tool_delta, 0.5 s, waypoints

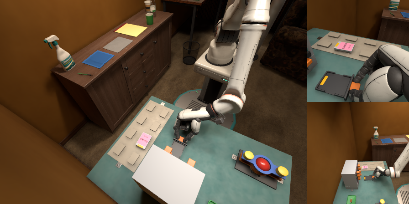R 95 696 319, -27 86 -43, -85 0 53, 6, tips 21 47 176, 23 85 177, 9 64 89, -15 60 80, -31 59 73. Base. Camera 719, -5 78 62, 100 7 0

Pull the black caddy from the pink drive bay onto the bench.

R497501505499500500494t504535486i505465484m500500500r500501499l501500500 B500500500
